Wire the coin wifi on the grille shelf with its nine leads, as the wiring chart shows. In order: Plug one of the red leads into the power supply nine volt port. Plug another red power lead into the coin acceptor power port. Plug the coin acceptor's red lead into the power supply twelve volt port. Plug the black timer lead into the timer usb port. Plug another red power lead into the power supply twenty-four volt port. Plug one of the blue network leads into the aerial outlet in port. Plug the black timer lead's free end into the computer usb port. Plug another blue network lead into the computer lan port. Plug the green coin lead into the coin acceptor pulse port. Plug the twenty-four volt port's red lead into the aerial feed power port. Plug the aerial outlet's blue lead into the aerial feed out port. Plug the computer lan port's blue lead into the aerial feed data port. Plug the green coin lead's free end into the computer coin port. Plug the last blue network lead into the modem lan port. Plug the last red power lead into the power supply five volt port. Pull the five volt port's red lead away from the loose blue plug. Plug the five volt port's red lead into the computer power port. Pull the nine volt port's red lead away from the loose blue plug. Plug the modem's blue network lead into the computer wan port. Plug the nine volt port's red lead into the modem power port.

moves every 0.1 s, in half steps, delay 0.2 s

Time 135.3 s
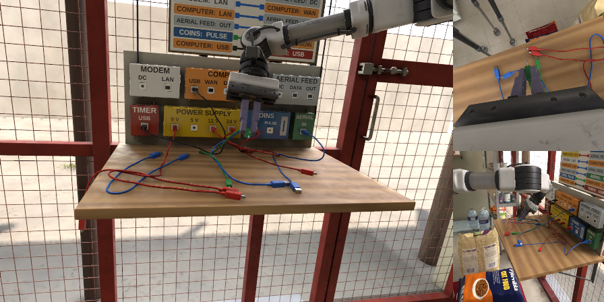C515 R514530399490583445401490503011e596463394

R528414582527586506500e572416427
R535432587520590501500e554438438
R539448588516592499500e543474453
R541466590510590499500e534498469
R542480591504590499500e521506484
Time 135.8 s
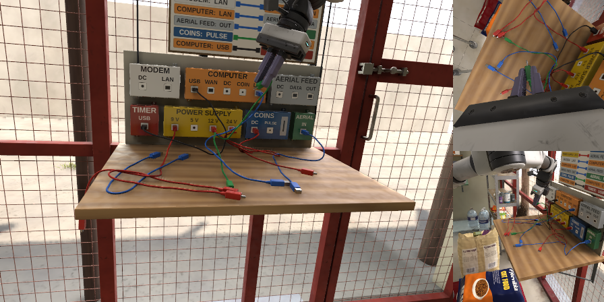C515 R521507420459591490431477569011e618442377

R544494590500590500500e506494492
R545506586498590504500e499494499
R543516577497588508500e497500503
R538528568495586512500e491494505
R530540560496584520500e490496507
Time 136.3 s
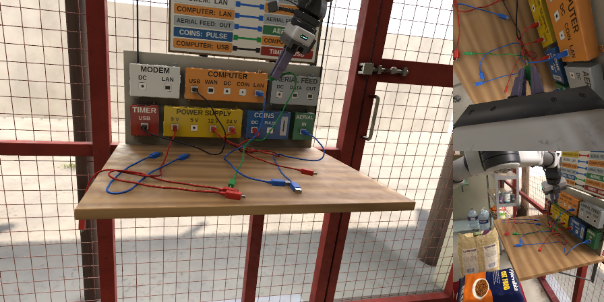C515 R533504444466591526506475597011e623442372

R526552549499582525500e501526510
R519568536504578531500e515552508
R513582526511576536500e517560507
R506586519517570536500e514578509
R505584514520564534500e512610511
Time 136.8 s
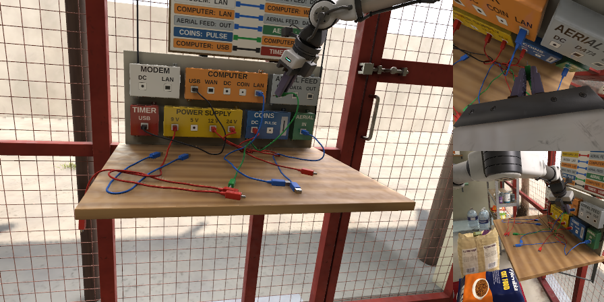C515 R540517458475584549576485564011e623447374

R503582516518552526500e507624510
R500580518515536516500
R498570518510520508500
R496554517504508502500e487548509
R498532510e487522509
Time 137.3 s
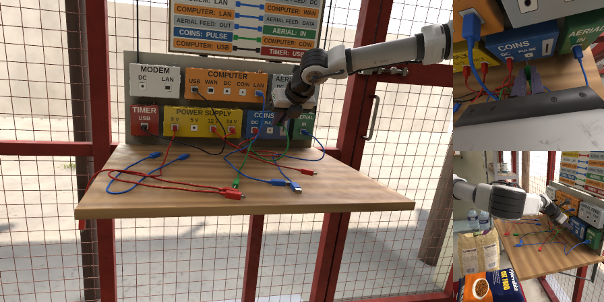C515 R541539464485569571598500521011e625473376

R500514503e497504503
Re500498500
hold
hold
hold
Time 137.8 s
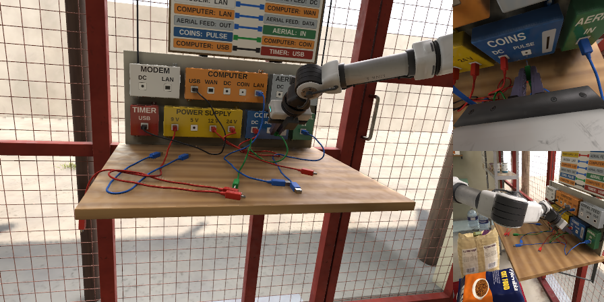C515 R541544466486568572598500519011e623480377

hold
R498500510
R498500521
R497502524
R498500521
R496500520
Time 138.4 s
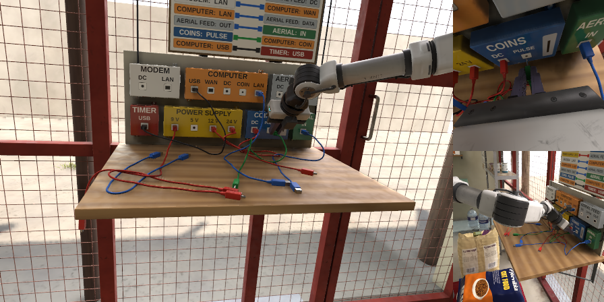C515 R541545468486568572598500519011e622480378

R496500520
R496498514
hold
hold
R498498510
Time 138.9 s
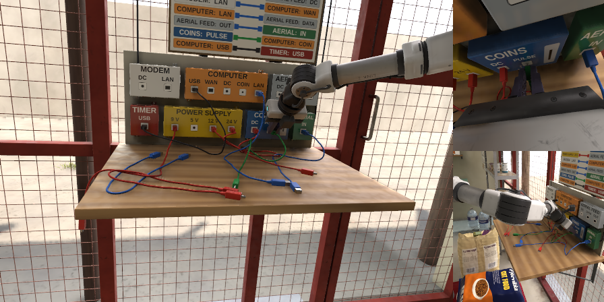C515 R540545472487569571598500519011e620480380

R496498517
R495498521
R495498524
hold
hold
R498498507
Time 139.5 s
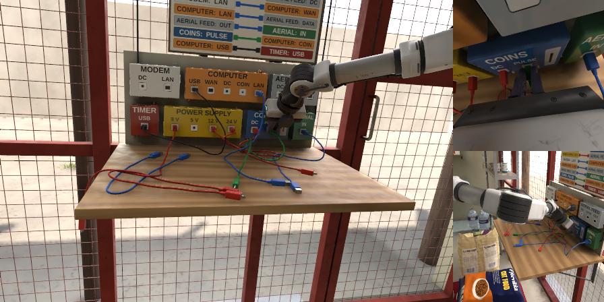C515 R540545474487570571598500518011e618479381

R500498500
R499498499
hold
hold
R500498500501500501533
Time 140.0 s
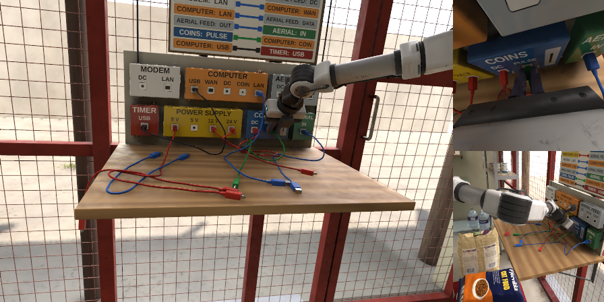C515 R540545474487569571598500519011e619480381

hold
hold
hold
hold
hold
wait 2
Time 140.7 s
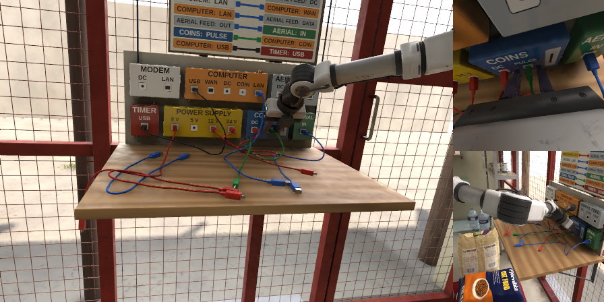C515 R540544474486568572598500519039e619480381

R502492493
R504476483
R507456469497506500500e516462491
R511438455493516498500
R514426441483534499500
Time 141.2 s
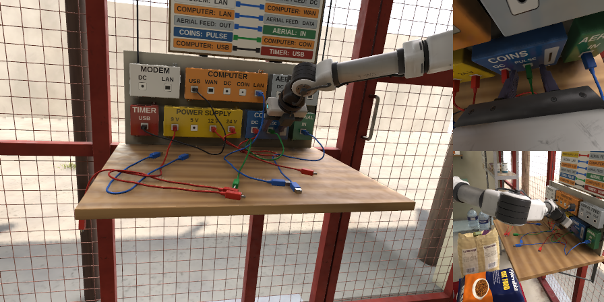C515 R540542472486568572598500519044e620479380

R519420429473558500500
R517426423470574503500e465446527
R510444424474580504500e449462536
R501464429481584506500e443478538
R495482435488588505500e430480542
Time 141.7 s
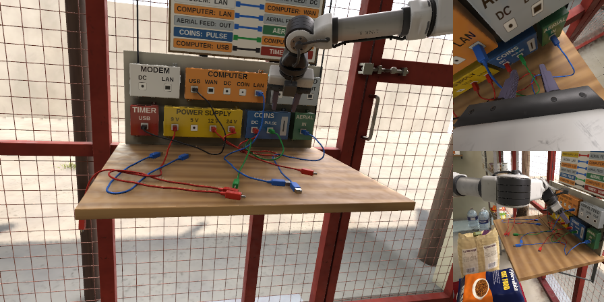C515 R544523455512579560598501479044e619465382

R491506436494588500500e422452539
R486526434499588496500e406434536
R489550431502586490500e405448532
R494578430504578483500e399476532
R496592436504566480500e402498529
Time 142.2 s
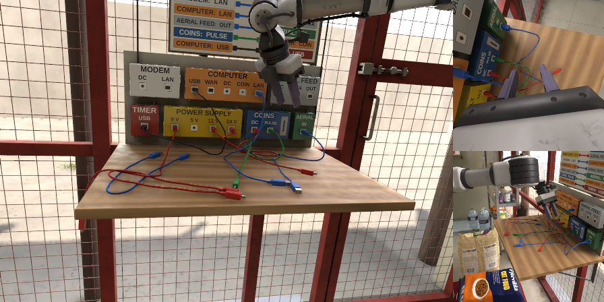C515 R543521437546583530554501416044e600454391

R497588443501556480500e422526524
R497576452498540483500e413506517
R499554466498526489500e390444500
R500526482502518493500e399428489
R500508494e448462490
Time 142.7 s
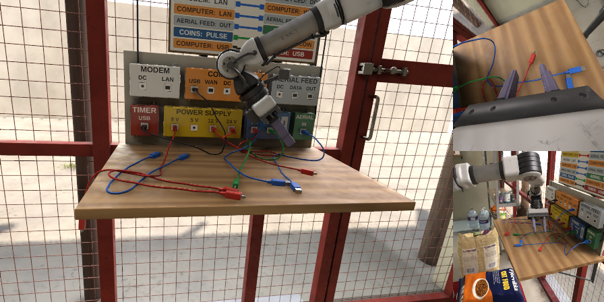C515 R542542421569573499499499400044e575453398

Re486490496
hold
hold
hold
R514508501500500500492e520512504
